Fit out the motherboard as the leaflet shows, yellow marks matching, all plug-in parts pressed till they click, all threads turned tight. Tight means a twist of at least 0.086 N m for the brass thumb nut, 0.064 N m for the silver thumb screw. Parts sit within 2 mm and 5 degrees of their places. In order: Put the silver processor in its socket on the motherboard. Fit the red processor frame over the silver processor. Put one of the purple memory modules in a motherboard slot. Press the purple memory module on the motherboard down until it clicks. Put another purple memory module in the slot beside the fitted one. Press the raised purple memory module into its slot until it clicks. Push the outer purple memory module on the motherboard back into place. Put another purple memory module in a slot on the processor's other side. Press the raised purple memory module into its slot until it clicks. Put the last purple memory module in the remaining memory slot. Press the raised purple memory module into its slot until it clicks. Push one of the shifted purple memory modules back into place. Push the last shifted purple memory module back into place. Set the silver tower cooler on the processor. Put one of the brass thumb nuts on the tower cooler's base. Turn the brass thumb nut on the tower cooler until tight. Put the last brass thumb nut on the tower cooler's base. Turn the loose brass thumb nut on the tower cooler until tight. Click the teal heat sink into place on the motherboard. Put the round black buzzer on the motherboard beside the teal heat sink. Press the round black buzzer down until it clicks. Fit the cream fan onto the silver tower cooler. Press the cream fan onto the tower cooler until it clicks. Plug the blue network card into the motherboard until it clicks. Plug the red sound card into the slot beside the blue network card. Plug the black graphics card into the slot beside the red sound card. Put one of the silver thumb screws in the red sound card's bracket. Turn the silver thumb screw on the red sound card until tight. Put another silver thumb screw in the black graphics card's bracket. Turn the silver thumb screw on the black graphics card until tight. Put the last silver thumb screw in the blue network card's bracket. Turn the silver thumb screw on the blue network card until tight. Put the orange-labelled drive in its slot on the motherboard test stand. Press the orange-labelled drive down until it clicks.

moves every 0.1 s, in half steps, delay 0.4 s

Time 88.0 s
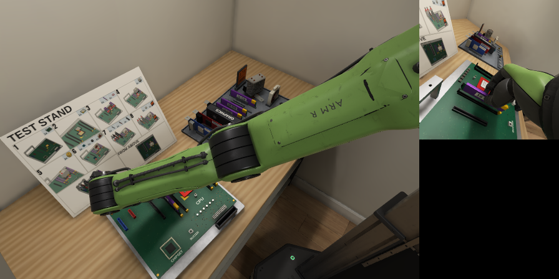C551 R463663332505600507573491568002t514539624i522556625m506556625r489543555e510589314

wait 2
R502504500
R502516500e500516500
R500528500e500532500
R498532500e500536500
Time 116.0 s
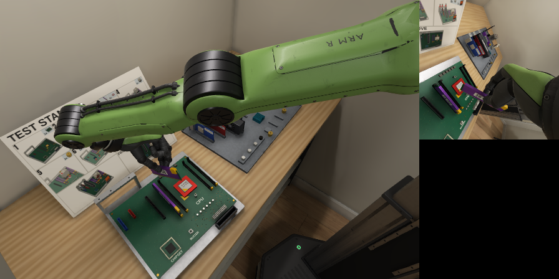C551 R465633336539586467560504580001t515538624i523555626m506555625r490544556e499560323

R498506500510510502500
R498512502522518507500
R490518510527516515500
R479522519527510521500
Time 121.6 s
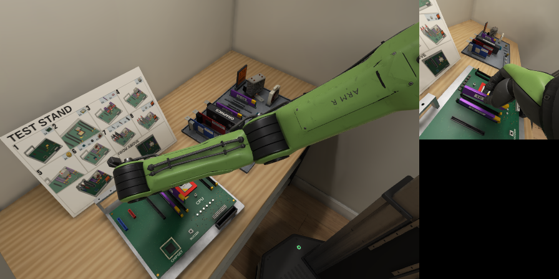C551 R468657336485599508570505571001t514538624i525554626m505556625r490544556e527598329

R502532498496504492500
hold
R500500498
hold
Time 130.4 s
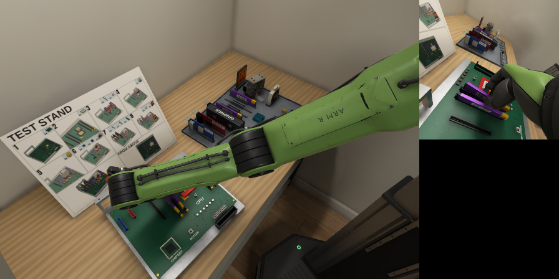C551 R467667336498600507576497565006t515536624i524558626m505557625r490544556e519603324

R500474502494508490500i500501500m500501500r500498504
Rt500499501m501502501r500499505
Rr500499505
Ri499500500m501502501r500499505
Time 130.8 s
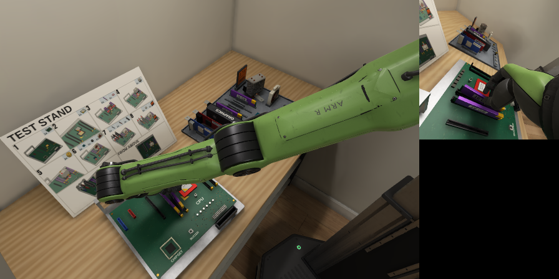C551 R468663335510599503580490559004t515537624i524557625m505555624r490544556e511594320

Rr500499504
R500492500r500499504e498490500
R500476500e498474500
R500458500e500460500
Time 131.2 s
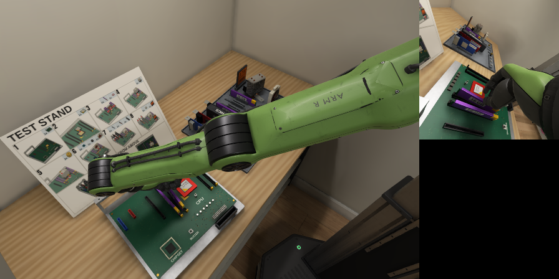C551 R468660335515599500581487557006t515536624i524558625m506556625r490542561e507588319

R502448498e500456500
R502442498e502456502
R502446500e500456502
R502450500e500456502
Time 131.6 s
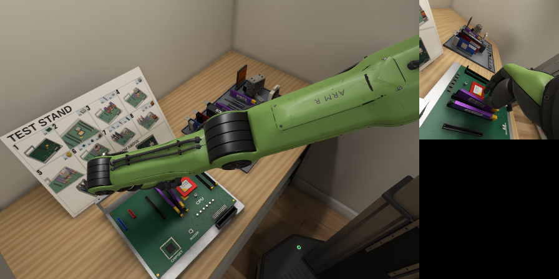C551 R467659336515599500581488557007t515536624i523558626m506557625r490541565e507586320

R502458500e498454498
R502470500e496452496
R502486500
hold
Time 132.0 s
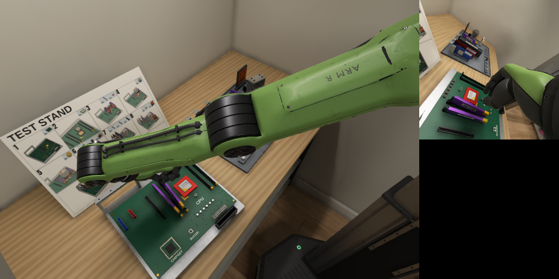C551 R467646335515599501581487557007t515536624i523558626m506557625r490541566e508576320

hold
hold
hold
R502528500500498506500t500497500i500503500m500504500
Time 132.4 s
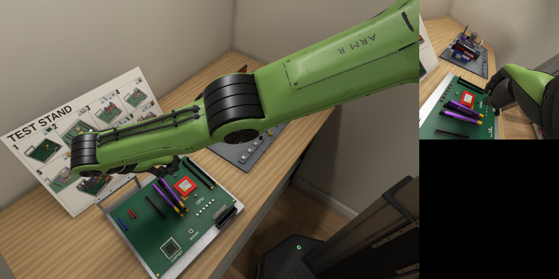C551 R468640336515599500581488557007t515536624i523558626m506557625r490541566e507568319

R502556500499494512500
R502570500497494516500t500497500
R500570502497494516500
R502570500497492516500
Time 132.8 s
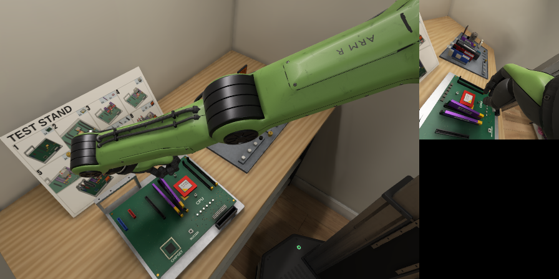C551 R468640336515599501581488557007t515536624i523558626m506557625r490541566e507568319

R506566500497492516500
R504540500498496510500
R500514498
hold
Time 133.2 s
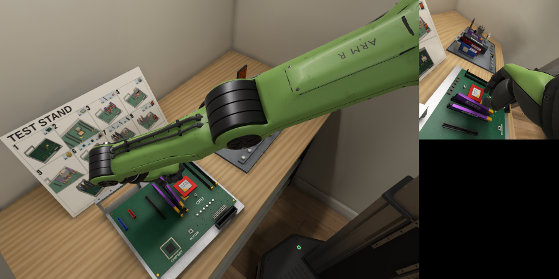C551 R468653336505600499580497560013t515533624i523561626m506561625r490541566e508570318

R500500500500500500500
hold
hold
R500500500
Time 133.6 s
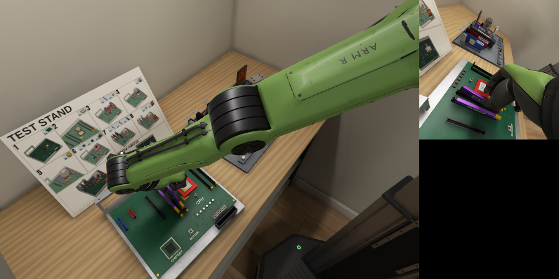C551 R468662336497600498578503563014t515532624i523561626m506561625r490541566e509571317

R500508500e502512500
R500522500e502524500
R500528500e502532500
R498520498e500524500
hold
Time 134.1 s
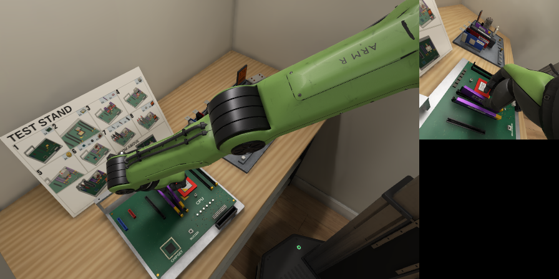C551 R468663336497600498578504563014t515532624i523561626m506561625r490541566e509571317

hold
hold
hold
hold
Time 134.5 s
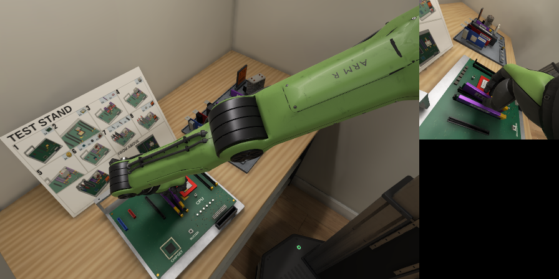C551 R468667336497600498578503563013t515533624i523561626m506561625r490541566e510577317

Rt500505500i500494500m500495500
hold
Rt500505500i500494500m500495500
Ri500494500m500495500
Rt500500499i500499500m500494500
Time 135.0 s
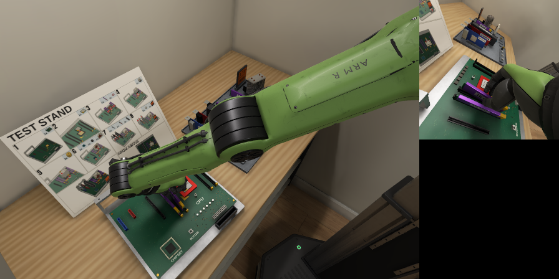C551 R468667336497600498578503563013t515533624i523561626m506561625r490541566e510577317

Rt500505498i499496498m500498499
Rt501516495i498493497m499496497r500500498
Rt502524491i498490496m499493495r500500497
R500500500t503525490i498488495m499491495
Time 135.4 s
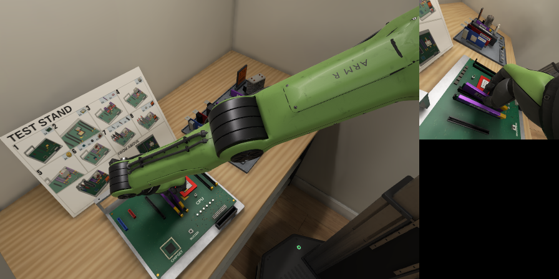C551 R468667336497600498578503563004t515536625i524555627m507555626r490541566e510577317

Rm499490495r500500497
Rr500500497
Ri496487495
Rr500501497
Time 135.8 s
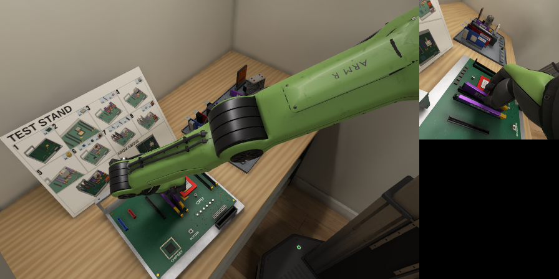C551 R468667336497600498578503563002t515538624i524555626m506555625r490541564e510577317

hold
hold
R500496500t503523491r500501497
R500486500e502490500
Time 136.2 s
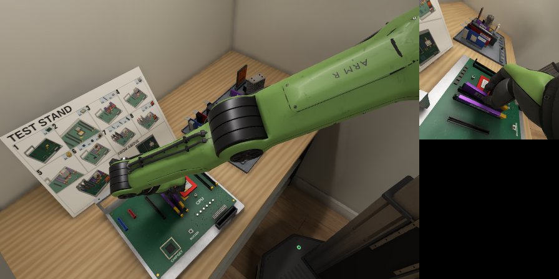C551 R468667336497600498578503563001t515538624i525554626m506555625r490541560e509576317

R500476500e502478500
R502474500e500476500
hold
hold
hold
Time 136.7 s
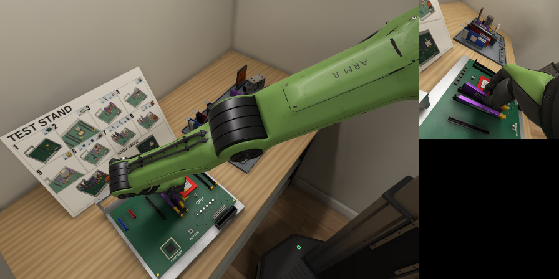C551 R468667336498600498578503563001t515538624i524554626m506555625r490542557e510576317

hold
hold
R498498500500496500500
R498498500502492500500
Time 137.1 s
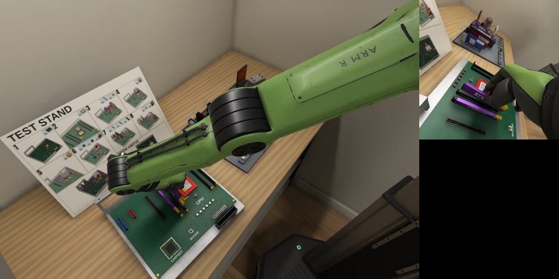C551 R468663336497600498578503563001t515538624i524554626m506555625r490543556e510572317

R500498500502488500500
R504498500502490500500
R504498500502494500500
R502498498
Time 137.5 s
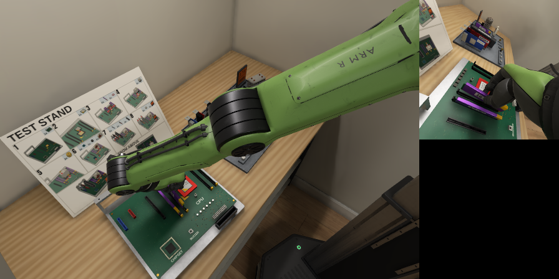C551 R468663336497600498577503564001t515538624i524554626m506555625r490543556e510573317

hold
Ri496486494r500501500
hold
R500508500e498506500
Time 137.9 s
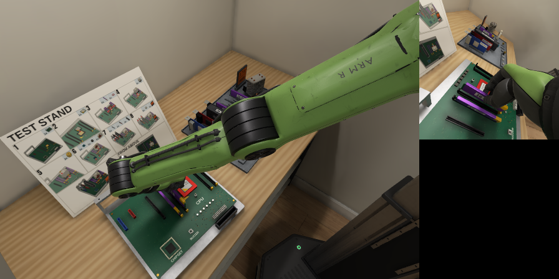C551 R468663336498600500573502569001t515538624i524554626m506555625r490543556e516580320

R500520500e498518500
R500524500e500524500
R498514500e500516500
hold
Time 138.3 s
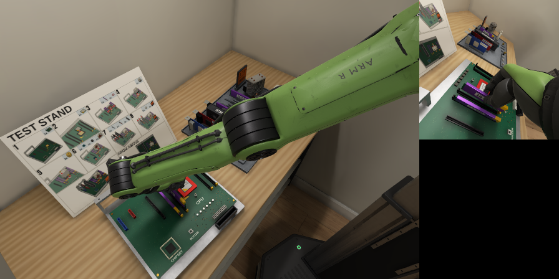C551 R468663336498600500572502569001t515538624i523554626m506555625r490543556e516580320

hold
R502500500
hold
R500502502500500500500
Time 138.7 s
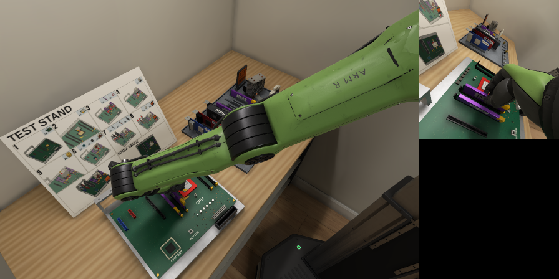C551 R468666336497600500573502569001t515538624i523554626m506555625r490543556e516584320

R498502504
R498502502
hold
hold
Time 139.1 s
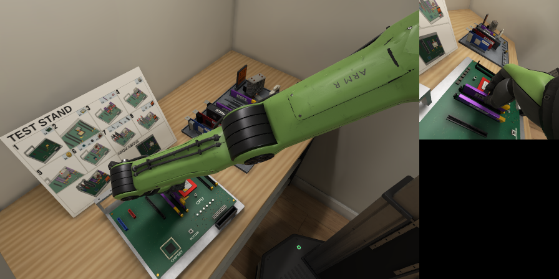C551 R468666336498600499572502569001t515538624i523554626m506555625r490543556e516584320

R500504500500500500500
hold
R500502500
hold
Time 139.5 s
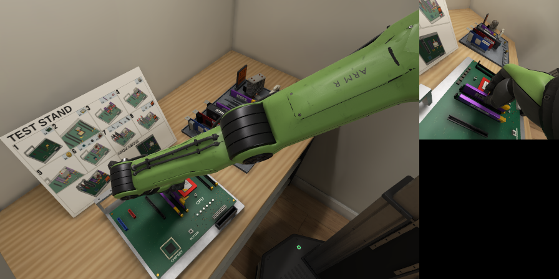C551 R468667337497600499572503569001t514538624i523554626m506555625r490543556e515583320

Rt502522491
hold
R500506500
R500510500e504512502
R500510500
hold
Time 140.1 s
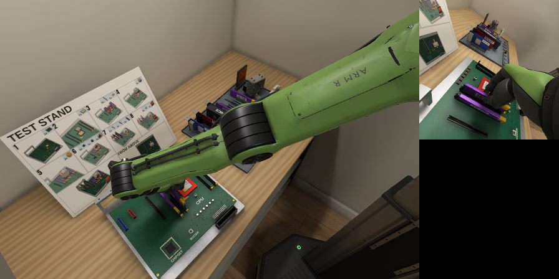C551 R468667337498600499572503569001t514538624i523554626m506555625r490543556e515583320

hold
hold
R500512502
R500516502e504512500
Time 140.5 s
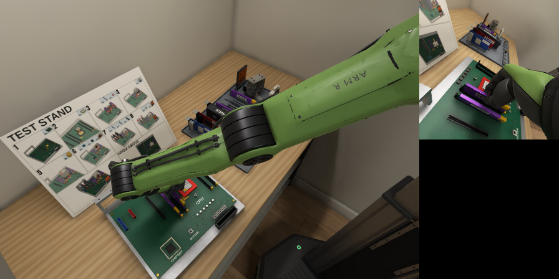C551 R468667337497600499573503569001t514538624i522554626m506555625r490543556e515584320

Re506514502
Rt504523490i498487494m500490495
hold
hold
hold
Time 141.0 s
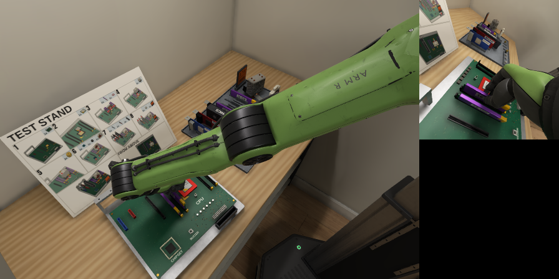C551 R468667337497600499573503569001t514538624i522554626m506555625r490543556e514584320

R500508502
R500502502502500498500t503517494i499490497m499492497
Rt501506498i500497499m500497499
R500502502t500499500i500501500m500501500
Rt500499500i499502500m500501500
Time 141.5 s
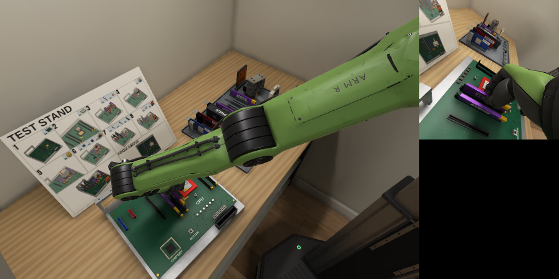C551 R468667336497600499573503569001t514539624i523555626m506555624r490543556e514585320

Rt500499500
hold
Rm500500499
hold
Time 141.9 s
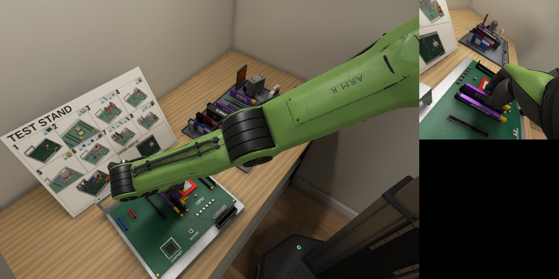C551 R468667336498600500573501569003t514537624i523556626m506556625r490543556e515586320

Rt500501499
R500498500
R500494500
R500488500502498500500
R500480498502498498500t500502500
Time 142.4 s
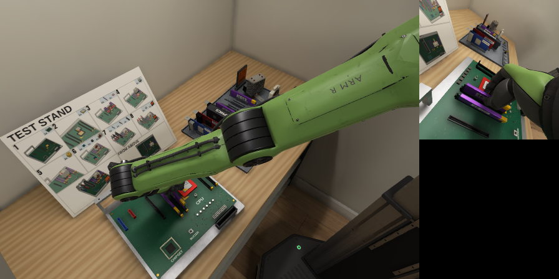C551 R468667337498600500573501569006t514536624i522557626m506557624r490543556e515586321

R502470498504500498500
R500464498504500498500t500501500
R500476500i501501500m500500501r500498504
Rt501499501i501501499r500497506
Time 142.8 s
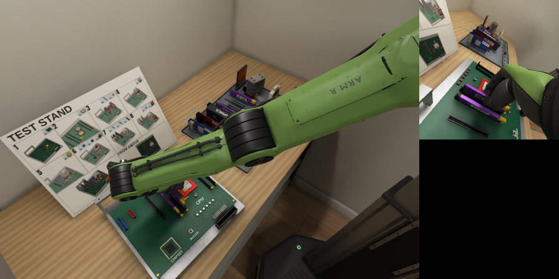C551 R468666337498600501572501569006t514536623i522557626m506557624r490543556e516587321

Rr500497507
Rm500501500r500499505
Rr500500504
Rt514505499i502514502m500506502r500500503
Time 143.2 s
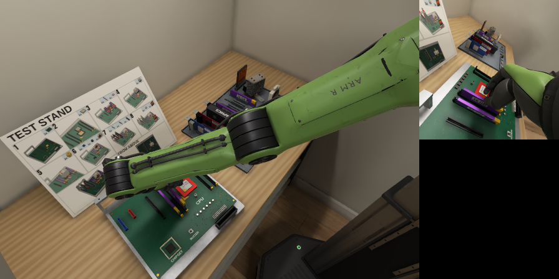C551 R468660337500600503572498570005t514537624i523557626m506557625r490542558e518589323

Rt537520491i504542499m501526505r500499517
Rt547536477i504567485m500566498r497526548
Rt534548463i502565473m498579482r493577547
Rt504550458i499538478m497564471r493598516
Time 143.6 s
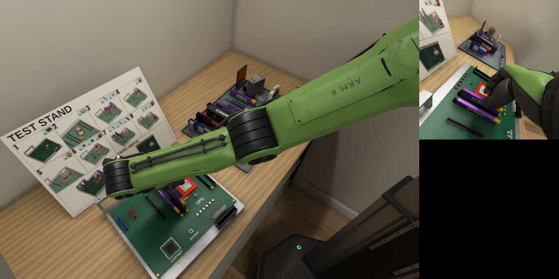C551 R468660337500600503572498570007t515537624i523559625m506558625r490540565e518589323

Rt492532472i498515488r496573487
Rt491512490i499505495m499508493r499529483
Rt498498502i496493507m500492507r500508493
Rt498485510i491463523m499453523r501480511
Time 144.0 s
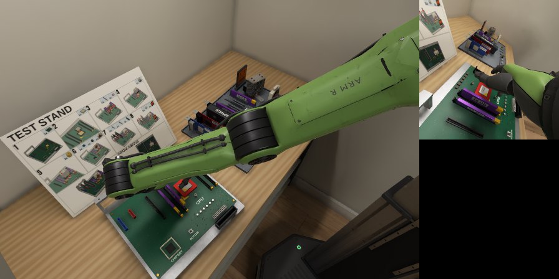C551 R468660337500600503572498570037t566571603i528624614m506622625r487567616e518589323

Rt489472513i491430526m500410505r504430513
Rt476461507i495428514m502409465r507405478
Rt468460496i500445500m503445449r506429453
Rt477472493i501474496r504473454
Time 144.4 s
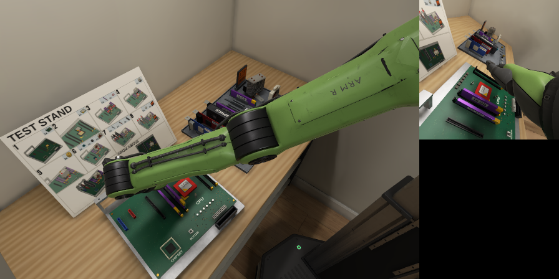C551 R468660337500600503572498570026t559599578i524635606m504645611r483640603e518589323

Rt486484493
Rt494497494m500499497r500500492
R504500496t497499497i500498499
R519500477504510494500
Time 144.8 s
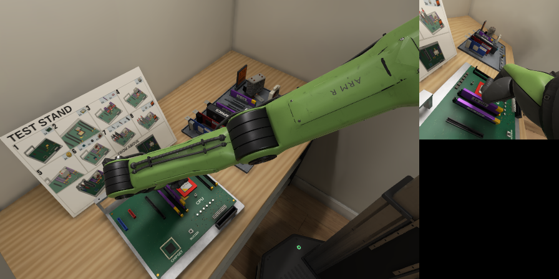C551 R468660337500600503572498569000t531555586i517555626m506545581r490541579e518589323

R534500458506520490500t499499499
R539498446509524486500
R536500450509522486500
R524508467504508496500i500502501
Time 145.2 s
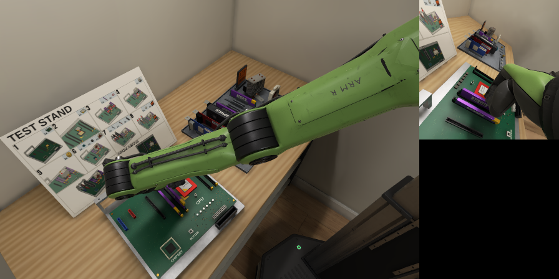C551 R468660336500600503572498569000t522544581i517547624m506543575r490540566e519589323

R510516490498492506500i500502501
R506516502496484508500
R504512502494482508500
R502508500494482508500
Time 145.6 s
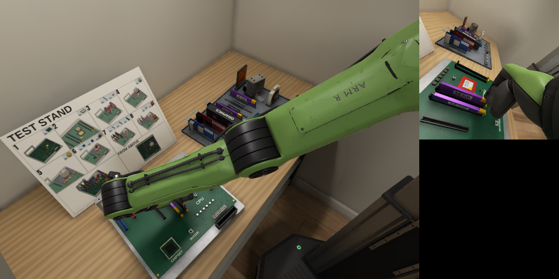C551 R476660326510599508582487556000t521543581i518546624m506543575r490540566e517588316

R500508500494482508500
R500512500496488506500
R500514500i499501500
hold
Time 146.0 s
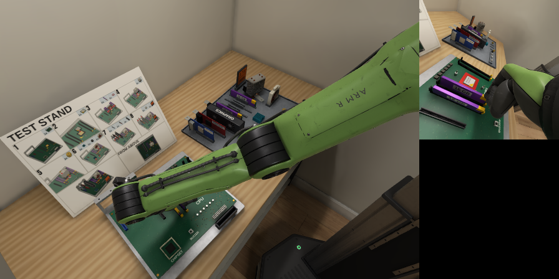C551 R477663326503600506575494566000t521544580i518547624m506543575r490540566e524594319

R498514498
hold
hold
hold
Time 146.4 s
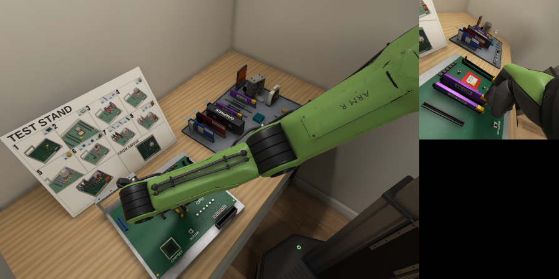C551 R477663326499600504571498571000t521544580i517546624m506543575r490540566e528597322

R500508500
R500506502498498500500i499504501
R502506502
R502506504500498500500
hold
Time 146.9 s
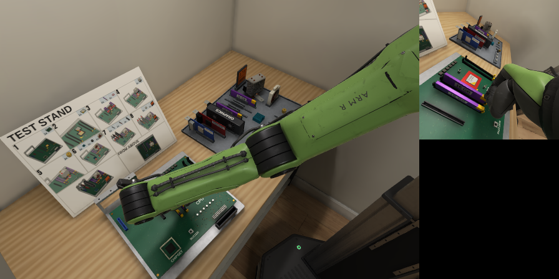C551 R477664326499600503571498571000t521544580i518545624m506543575r490540566e528597322

Ri499505502
hold
Ri499506502
hold
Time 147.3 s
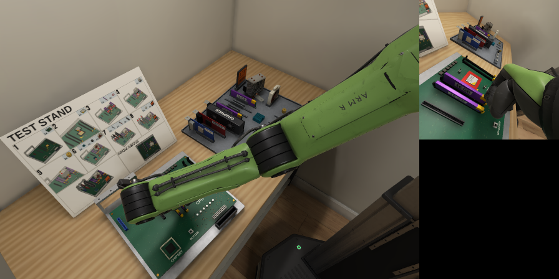C551 R478664326499600503570498572000t521543580i518545624m506543575r490540566e529598322

hold
hold
hold
Ri500499500
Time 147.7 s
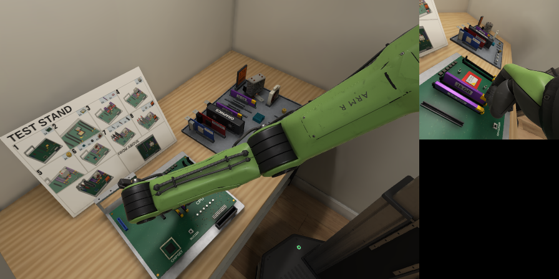C551 R478664326499600503570498572000t521544580i517549625m506543575r490540566e529598322

R500502500i500498499
hold
R498502498i500496499
R496502496
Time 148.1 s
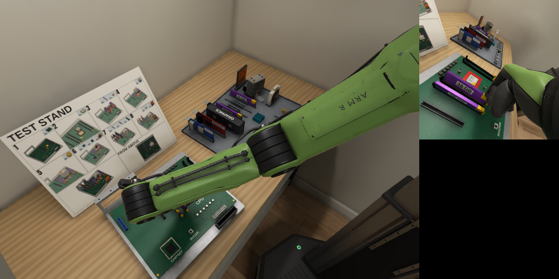C551 R478664326499600503570498572000t521544580i517552626m506543575r490540566e529598322

R494502496498500500500
R494502496
R494502496i500497499
R494504496i500497499
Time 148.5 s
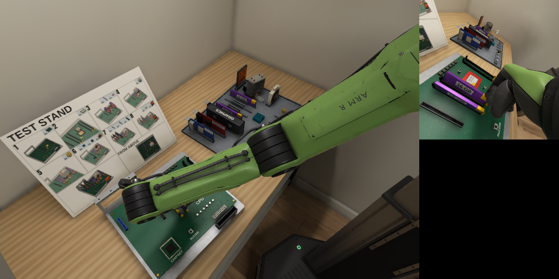C551 R478664326499600503570498572000t521544580i517551625m506543575r490540566e529598322

R494504496498500500500i500497499
R494504496
R494504496
R496502498i500501500
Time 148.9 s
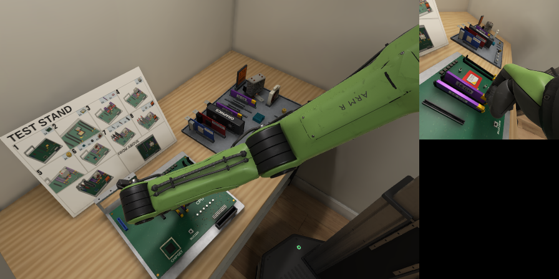C551 R477664325499600503570499572000t521544580i517549625m506543575r490540566e528597322

R496502498
hold
R500500500500500500500i499504501
R500500500i499505502
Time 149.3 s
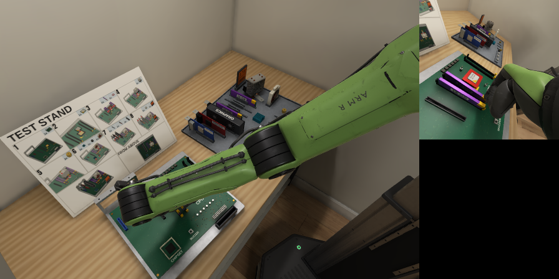C551 R476664324499600502570499572000t521544580i518545624m506543575r490540566e527597321

Ri499506502
Ri499503501
Ri499504501
Ri499504501
